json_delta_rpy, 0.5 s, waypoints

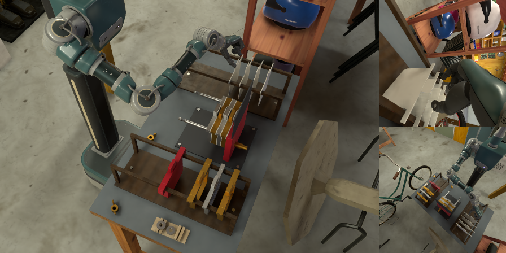R 513 280 1002, 56 10 -82, -13 99 3, 34, tips 15 13 125, 16 81 126, 6 43 74, -10 40 66, -22 39 59. Base. Camera 878 -735 2048, -28 49 -82, 86 50 0

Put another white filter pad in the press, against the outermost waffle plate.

{"arm": {"position": {"x": -0.6, "y": 7.3, "z": -34.4}, "rotation": {"roll": 0.3, "pitch": -0.2, "yaw": 0.1}, "thumb": {"thumb_x": -0.1, "thumb_y": 0.1, "thumb_z": 0.0}, "index": {"index_x": -0.2, "index_y": 0.4, "index_z": 0.0}, "middle": {"middle_x": 0.0, "middle_y": -0.2, "middle_z": -0.2}, "little": {"little_x": 0.2, "little_y": -0.1, "little_z": 0.0}}}
